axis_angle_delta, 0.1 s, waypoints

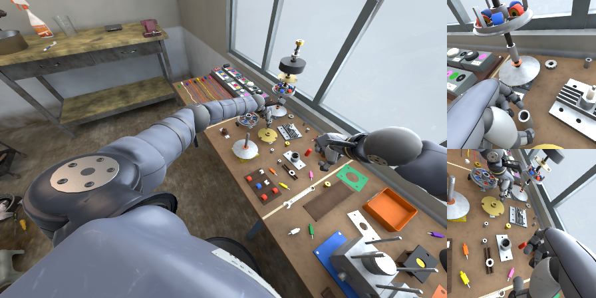R 521 -49 974, 0 0 -100, 91 42 0, 25, tips 16 19 106, 16 75 108, 6 43 74, -10 40 66, -22 39 59. L 779 201 818, 12 -36 -93, -95 -30 0, 23, tips 15 -20 124, 15 -73 125, 6 -43 75, -10 -40 66, -21 -39 59. Base. Head 35 52. Camera 111 44 1384, 50 36 -79, 58 -81 0

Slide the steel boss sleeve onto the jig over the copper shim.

right position: 0.0 0.1 0.0; gripper: 2.5; thumb: 0.0 -0.1 0.0; index: 0.0 0.0 0.0; middle: 0.0 0.0 -0.1; ring: 0.0 0.0 0.0; little: 0.0 0.0 0.0
left position: 0.0 0.0 0.0; rotation: 0.85 0.53 0.05 0.5; gripper: 1.5; thumb: 0.0 -0.6 0.0; index: 0.0 0.3 0.0; middle: 0.0 0.0 0.0; ring: 0.0 0.0 0.0; little: 0.0 0.0 0.0
base: 0.0 0.0 0.0
